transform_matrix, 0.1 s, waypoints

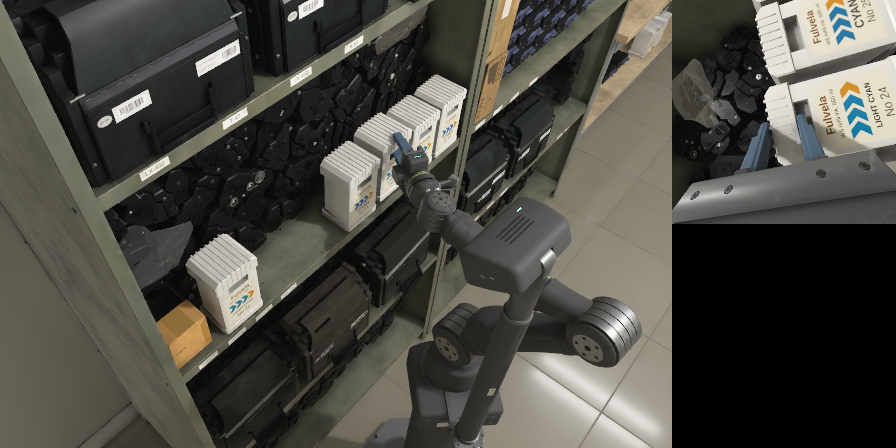R 347 148 179, 97 26 0, 0 0 -100, 37. Camera -720 351 1141, 65 -4 -76, -5 -100 0
matrix: 0.258 -0.001 0.966 0.347 -0.966 0.002 0.258 0.148 -0.002 -1.000 -0.001 0.179; gripper: 0.037

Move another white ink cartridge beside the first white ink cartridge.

matrix: 0.257 0.002 0.966 0.347 -0.966 0.002 0.257 0.147 -0.001 -1.000 0.002 0.219; gripper: 0.027
